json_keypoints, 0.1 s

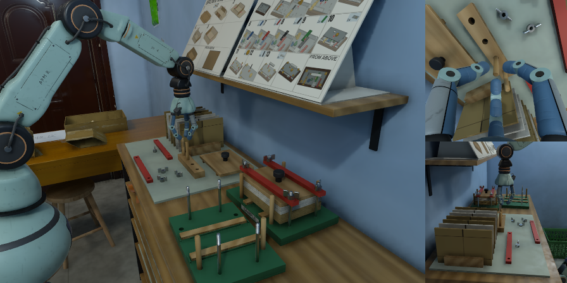R 519 -48 144, -1 0 -100, -16 99 0, 24, tips 0 -20 147, 18 10 147, -17 9 146. Base. Camera -143 -899 513, 64 68 -35, 72 -70 -4
{"arm": {"points": [520.1, -47.9, 264.0, 522.3, -69.6, 144.0, 515.5, -26.6, 144.0], "thumb": [0.0, -19.8, 146.8], "index": [17.6, 9.7, 147.0], "middle": [-17.0, 9.5, 146.1]}, "base": [0.0, 0.0, 0.000]}

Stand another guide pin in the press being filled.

{"arm": {"points": [525.5, -43.6, 258.0, 527.8, -65.0, 138.0, 521.1, -22.3, 138.0], "thumb": [0.0, -19.1, 146.4], "index": [17.8, 9.7, 147.0], "middle": [-16.5, 9.5, 146.1]}, "base": [-0.1, 0.0, 0.000]}
